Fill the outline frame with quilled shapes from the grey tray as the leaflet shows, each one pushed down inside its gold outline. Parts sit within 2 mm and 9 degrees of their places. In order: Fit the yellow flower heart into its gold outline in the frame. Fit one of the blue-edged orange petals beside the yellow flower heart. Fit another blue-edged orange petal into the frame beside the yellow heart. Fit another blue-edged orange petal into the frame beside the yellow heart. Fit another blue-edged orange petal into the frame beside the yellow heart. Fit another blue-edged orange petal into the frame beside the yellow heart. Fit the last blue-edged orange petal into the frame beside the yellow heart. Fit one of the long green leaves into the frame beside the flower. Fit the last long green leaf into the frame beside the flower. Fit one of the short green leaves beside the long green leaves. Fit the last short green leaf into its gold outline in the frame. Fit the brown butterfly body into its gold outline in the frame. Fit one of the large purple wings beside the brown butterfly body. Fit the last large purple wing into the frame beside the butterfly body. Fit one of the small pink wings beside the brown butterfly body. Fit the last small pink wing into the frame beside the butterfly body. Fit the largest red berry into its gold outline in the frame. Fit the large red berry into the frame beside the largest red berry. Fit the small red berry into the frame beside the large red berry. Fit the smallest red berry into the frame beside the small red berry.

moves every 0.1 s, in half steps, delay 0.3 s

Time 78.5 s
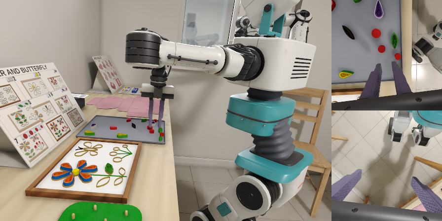C516 R598526540500600500424500435128e673449544 L499581462500600499600500505027e483499394

L502512518
L501502506
hold
hold
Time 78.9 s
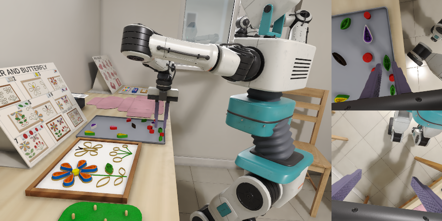C516 R598526540500600500424500435128e673450544 L503586473500600499600500499027e480498404

L500512500
L500522498500502500490
L502516498
hold
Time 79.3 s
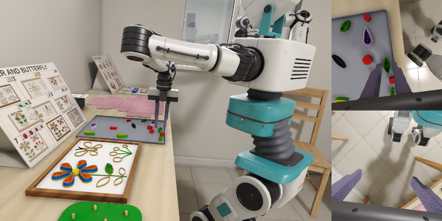C516 R598526540500600500424500435128e673450544 L503586473500600500600500499027e480498404

L500500500
hold
hold
hold
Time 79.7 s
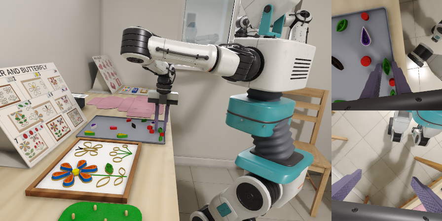C516 R598526540500600500424500435128e673450544 L503589473500600500600500498020e480499405

hold
L500486500
L497470496
L491466475500502500500
L483468450500504500500
